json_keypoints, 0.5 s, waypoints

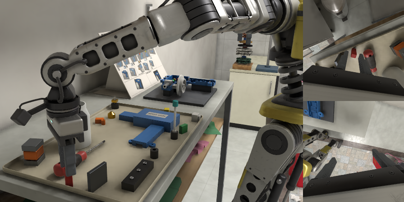R 330 -309 221, 0 0 -100, 71 -71 0, 110. L 191 747 56, 0 0 -100, 96 -29 0, 32. Base. Camera -328 1050 391, 64 -70 -31, -74 -68 1
{"right": {"points": [330.3, -309.0, 340.9, 284.5, -263.1, 220.8, 376.2, -355.2, 221.0]}, "left": {"points": [191.3, 746.9, 175.5, 215.7, 739.5, 55.4, 166.1, 754.8, 55.6]}, "base": [0.0, 0.0, 0.000]}

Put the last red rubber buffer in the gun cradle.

{"right": {"points": [330.1, -309.2, 340.9, 284.3, -263.2, 220.8, 376.0, -355.4, 221.0]}, "left": {"points": [191.4, 746.8, 169.2, 215.9, 739.5, 49.2, 166.3, 754.8, 49.3]}, "base": [0.0, -0.1, 0.000]}
